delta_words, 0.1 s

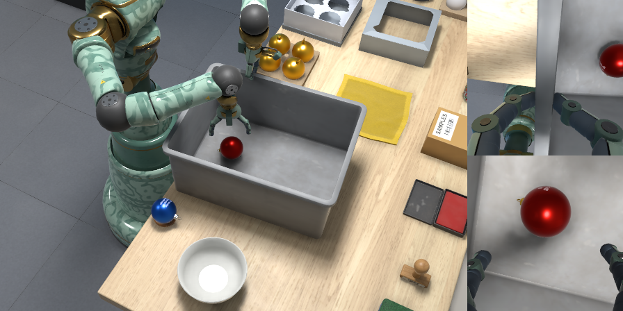R -19 1025 813, 2 100 -4, 100 -2 3, 78, tips 0 -45 96, 0 44 97. L 38 957 938, 0 100 0, -38 0 -92, 6, tips 0 9 95, 0 -9 96. Camera 2036, -1 81 59, 100 1 0

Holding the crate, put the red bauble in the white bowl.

R right 3 down 13 away 8 tipaway 2 cw 2 tipleft 1 open 1t500500500i500500500 L up 2 close 6t500472479i500537456
